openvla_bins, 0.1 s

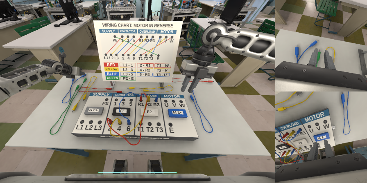R 221 -10 411, -10 80 59, 99 14 -3, 21. L -404 -128 655, 5 -3 100, 100 6 -5, 21. Base. Head 0 50. Camera 493, 0 -64 -77

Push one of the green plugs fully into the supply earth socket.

148 125 129 136 128 124 50 128 128 128 128 128 128 50 128 128 128 128 128
